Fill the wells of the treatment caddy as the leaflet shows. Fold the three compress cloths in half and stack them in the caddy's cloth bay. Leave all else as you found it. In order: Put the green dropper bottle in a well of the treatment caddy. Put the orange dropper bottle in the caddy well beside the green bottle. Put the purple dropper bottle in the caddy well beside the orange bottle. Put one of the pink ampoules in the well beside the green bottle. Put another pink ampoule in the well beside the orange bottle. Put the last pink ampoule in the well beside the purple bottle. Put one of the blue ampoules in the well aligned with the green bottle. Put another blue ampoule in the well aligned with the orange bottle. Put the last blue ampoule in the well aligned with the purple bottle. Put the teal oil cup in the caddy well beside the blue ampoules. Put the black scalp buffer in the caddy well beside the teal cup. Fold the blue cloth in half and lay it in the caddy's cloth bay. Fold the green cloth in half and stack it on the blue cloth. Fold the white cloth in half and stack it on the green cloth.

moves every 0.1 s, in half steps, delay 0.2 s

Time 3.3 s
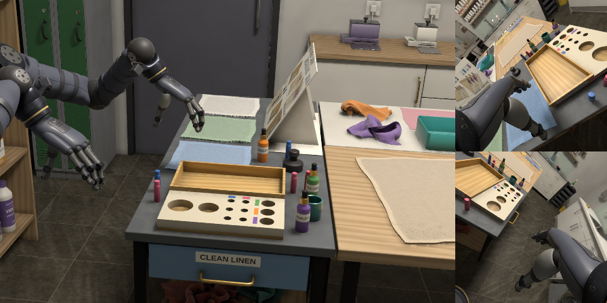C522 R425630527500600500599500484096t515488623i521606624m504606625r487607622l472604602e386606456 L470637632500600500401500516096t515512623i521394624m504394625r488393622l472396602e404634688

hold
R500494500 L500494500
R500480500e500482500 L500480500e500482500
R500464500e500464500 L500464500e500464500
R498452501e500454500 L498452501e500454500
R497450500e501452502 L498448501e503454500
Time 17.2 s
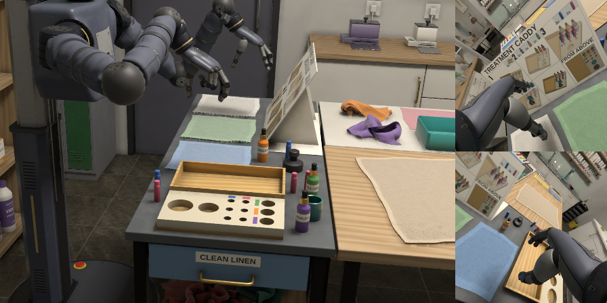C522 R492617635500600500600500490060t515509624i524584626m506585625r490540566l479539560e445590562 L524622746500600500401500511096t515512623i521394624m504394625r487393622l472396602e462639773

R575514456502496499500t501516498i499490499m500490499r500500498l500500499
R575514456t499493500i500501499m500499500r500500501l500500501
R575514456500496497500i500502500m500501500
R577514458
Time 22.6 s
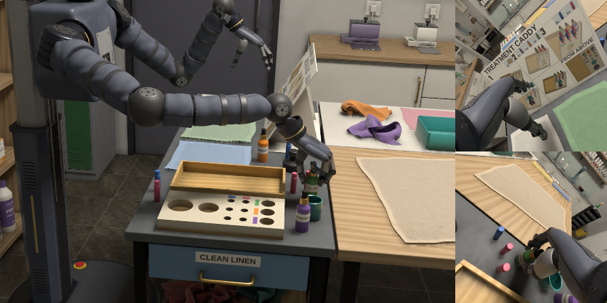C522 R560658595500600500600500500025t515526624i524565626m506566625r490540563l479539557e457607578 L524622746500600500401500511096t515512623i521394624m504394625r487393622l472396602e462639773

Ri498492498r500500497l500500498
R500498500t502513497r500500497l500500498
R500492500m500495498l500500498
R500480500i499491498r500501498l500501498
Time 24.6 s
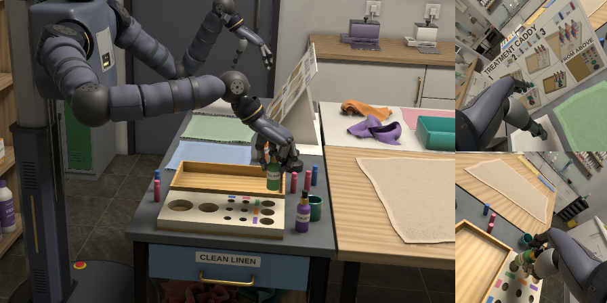C522 R531642574500600500600500490024t515526624i524565626m506566625r490543556l478542551e430600554 L524622746500600500401500511096t515512623i521394624m504394625r487393622l472396602e462639773

R499530498
R500518500
R500508500
hold
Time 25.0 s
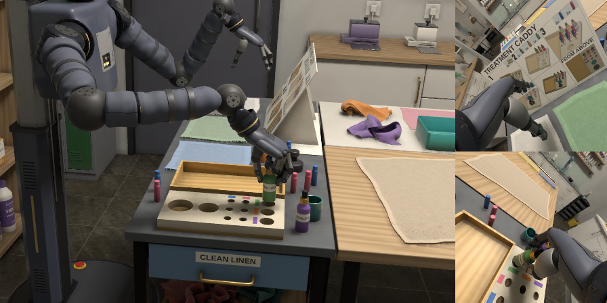C522 R531648573500600500600500490024t515526624i524565626m506566625r490543556l478542551e429602554 L524622746500600500401500511096t515512623i521394624m504394625r488393622l472396602e462639773

hold
R498502501
R497506503
R498510501
R498510501
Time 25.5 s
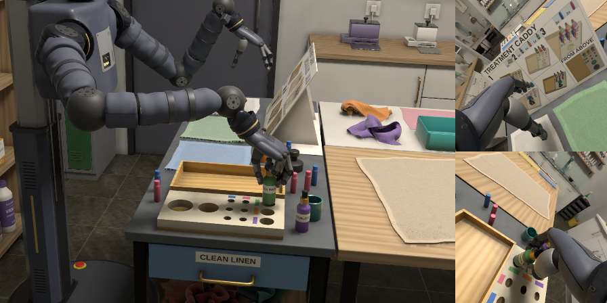C522 R531649573500600500600500490024t515526624i524565626m506566625r490543556l478542551e428602554 L524622746500600500401500511096t515512623i521394624m504394625r488393622l472396602e462639773

R501512502
R500514500
R500516500
R499516498
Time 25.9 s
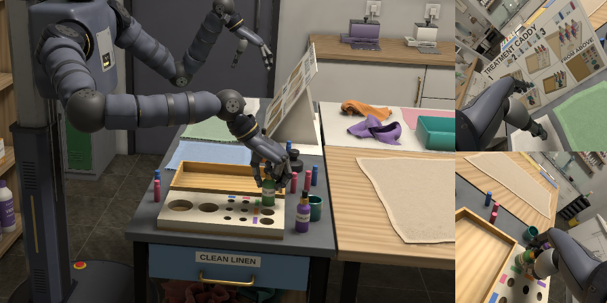C522 R531652573500600500600500490024t515526624i524565626m506566625r490543556l478542551e429603554 L524622746500600500401500511096t515512623i521394624m504394625r488393622l472396602e462639773

R500516500
R500516500
R498510501
hold
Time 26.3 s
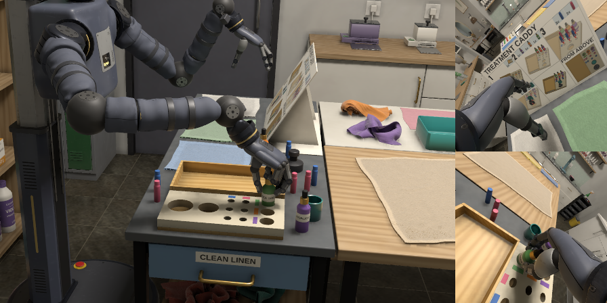C522 R531655573500600500600500490024t515526624i524565626m506566625r490543556l478542551e429604555 L524622746500600500401500511096t515512623i521394624m504394625r488393622l472396602e462639773

hold
Rt503516496
hold
R499504498
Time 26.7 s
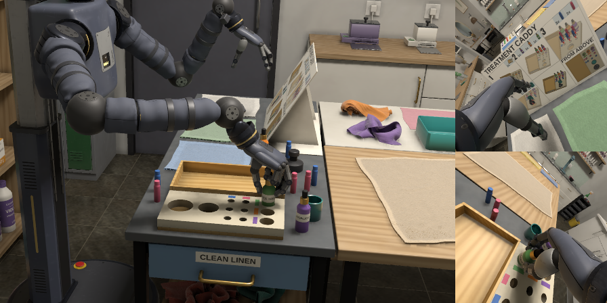C522 R531655573501600500600499490024t515526624i524565626m506566625r490543556l478542551e428604555 L524622746500600500401500511096t515512623i521394624m504394625r488393622l472396602e462639773

R500502500t502512497i499492498m500495498
R500500500t501504499i500497499m500498499
Rt500499500i500501500m500501500
Rt500498500i500502500m500502500
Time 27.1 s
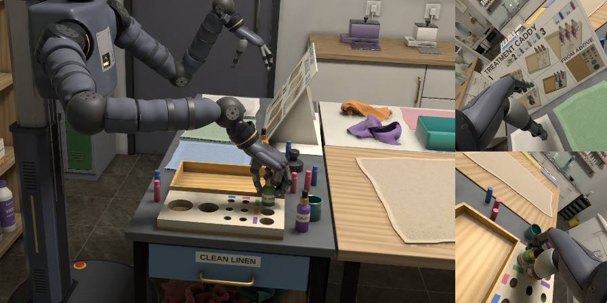C522 R531655573500600500600500490025t515526624i524565626m506566625r490543556l478542551e429604555 L524622746500600500401500511096t515512623i521394624m504394625r488393622l472396602e462639773

Rt500497500i499503500m500503500
Rt500496500i500504500m500504500
Rt500492500i500511500m500510500r500500503l501498502
Rr500499504l500499503
